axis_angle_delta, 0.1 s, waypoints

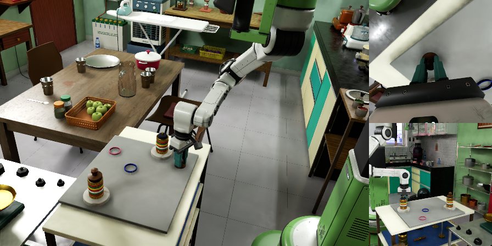R 593 65 29, 0 0 -100, 38 92 0, 20. Base. Camera 335 1036 817, 22 -83 -52, -95 -30 8

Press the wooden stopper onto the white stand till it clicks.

position: 0.0 0.0 0.0; rotation: 0.11 0.42 -0.90 0.5; gripper: 0.0
base: 0.0 0.0 0.0
